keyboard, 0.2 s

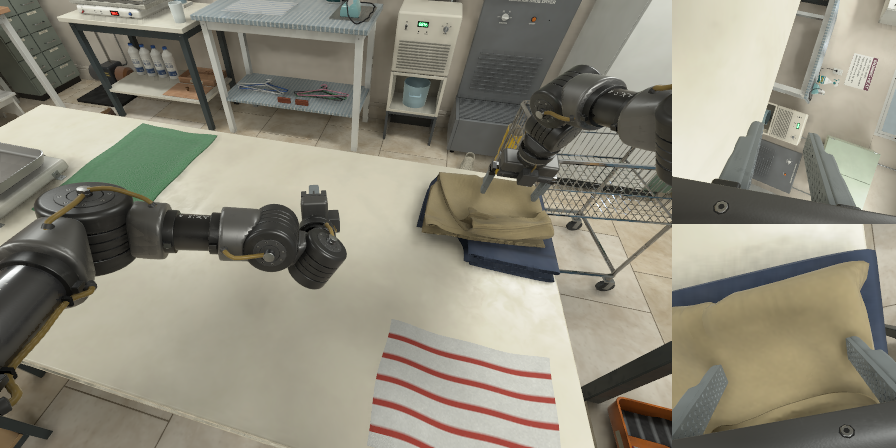R 430 536 591, 5 98 18, 97 0 -25, 108. L -46 472 496, -8 29 95, -2 -96 29, 38. Base. Head -5 48. Camera 1475, 0 74 67, 100 0 0

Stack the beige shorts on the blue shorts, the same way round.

R> a2 f10 s2
